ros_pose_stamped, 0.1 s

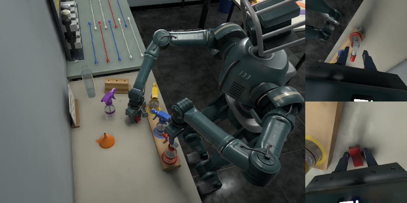R 523 -140 15, 1 -1 -100, 83 56 0, 46. L 415 151 238, 0 1 -100, 91 42 0, 42. Base. Camera 678 589 1087, -20 -60 -78, -96 27 4
right_pose: {position: {x: 0.5228, y: -0.1405, z: 0.0148}, orientation: {x: 0.468, y: 0.883, z: -0.002, w: 0.006}}
right_gripper: {position: 0.0462}
left_pose: {position: {x: 0.4149, y: 0.1511, z: 0.2378}, orientation: {x: -0.541, y: -0.841, z: -0.001, w: 0.003}}
left_gripper: {position: 0.0418}
base: {forward: 0.0000, left: 0.0000, turn_left: 0.000}

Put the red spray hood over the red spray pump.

right_pose: {position: {x: 0.5228, y: -0.1405, z: 0.0150}, orientation: {x: 0.468, y: 0.883, z: -0.002, w: 0.006}}
right_gripper: {position: 0.0062}
base: {forward: 0.0001, left: 0.0002, turn_left: 0.000}
